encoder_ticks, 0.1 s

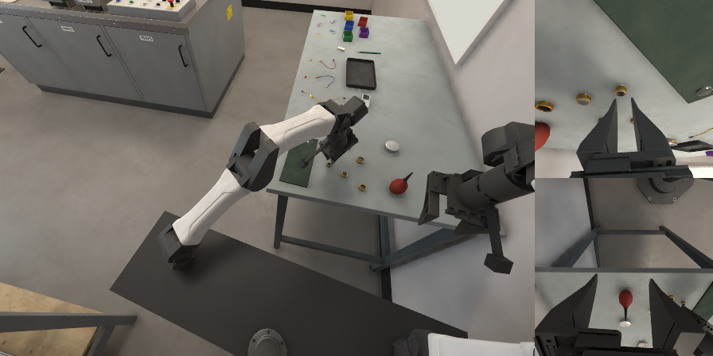R joints 4 0 94 77 90 1, 324 -280 1015, 15 1 -99, -5 100 0, 75. L joints 33 60 37 55 89 0, 538 -14 878, 37 -26 -89, 55 83 -1, 21. Camera 19 25 1493, 50 20 -84, 36 -93 0
2095,2053,3122,2919,3071,2061,75,2424,2736,2474,2676,3064,2047,21

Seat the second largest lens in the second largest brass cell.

2095,2053,3122,2919,3071,2061,75,2407,2689,2545,2625,3065,2044,31
